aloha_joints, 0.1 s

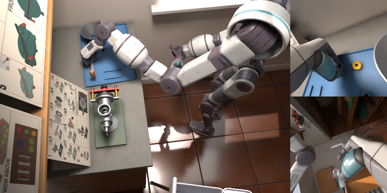R joints 11 6 -34 59 116 -94 21, 286 129 762, -60 42 68, 13 89 -43, 20, tips 21 30 153, 22 87 155, 8 54 93. L joints 37 16 -9 82 -14 -93 62, 761 394 885, 0 0 -100, -47 -88 0, 7, tips 22 -38 153, 24 -77 155, 9 -54 88. Torso joints 567. Base. Camera 56 1025 2225, 21 -39 -90, -87 -49 0
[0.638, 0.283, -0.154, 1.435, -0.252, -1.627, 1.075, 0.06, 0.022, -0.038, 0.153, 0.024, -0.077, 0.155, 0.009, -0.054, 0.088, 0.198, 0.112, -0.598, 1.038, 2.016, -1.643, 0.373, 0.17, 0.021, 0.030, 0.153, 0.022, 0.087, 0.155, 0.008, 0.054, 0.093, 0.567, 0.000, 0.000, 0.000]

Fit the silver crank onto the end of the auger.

[0.636, 0.282, -0.151, 1.439, -0.252, -1.626, 1.079, 0.00, 0.024, -0.061, 0.146, 0.027, -0.056, 0.147, 0.009, -0.054, 0.084, 0.198, 0.112, -0.598, 1.038, 2.016, -1.643, 0.373, 0.17, 0.021, 0.030, 0.153, 0.022, 0.087, 0.154, 0.008, 0.054, 0.093, 0.567, 0.000, 0.000, 0.000]
